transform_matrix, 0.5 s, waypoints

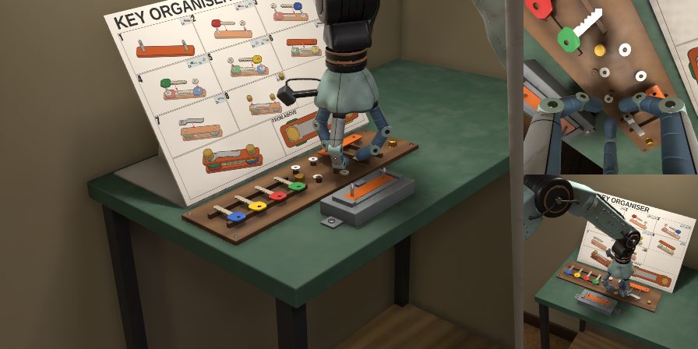R 492 -306 28, 1 0 -100, 40 -92 1, 26, tips 0 -21 133, 18 10 132, -18 10 132. Base. Camera -171 484 495, 67 -61 -43, -70 -71 -6
matrix: 0.916 0.401 0.008 0.492 0.401 -0.916 -0.005 -0.306 0.006 0.008 -1.000 0.028; gripper: 0.026; thumb: 0.000 -0.021 0.133; index: 0.018 0.010 0.132; middle: -0.018 0.010 0.132
base: 0.000 0.000 0.000

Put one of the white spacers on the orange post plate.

matrix: 0.881 0.473 0.008 0.494 0.473 -0.881 -0.003 -0.307 0.005 0.007 -1.000 0.013; gripper: 0.028; thumb: 0.000 -0.022 0.133; index: 0.019 0.011 0.133; middle: -0.019 0.011 0.132
